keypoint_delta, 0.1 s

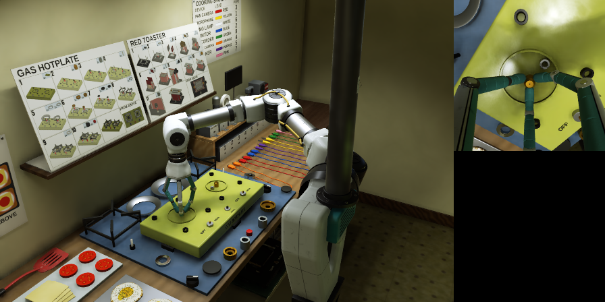R -168 827 1209, 0 100 0, 92 0 -40, 14, tips 0 -13 199, 12 7 199, -11 7 200. Base. Camera 914, 0 44 90, 100 1 0

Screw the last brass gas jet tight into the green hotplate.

R501499500521501504478501495t500506498i492496497m509494496 B500500500
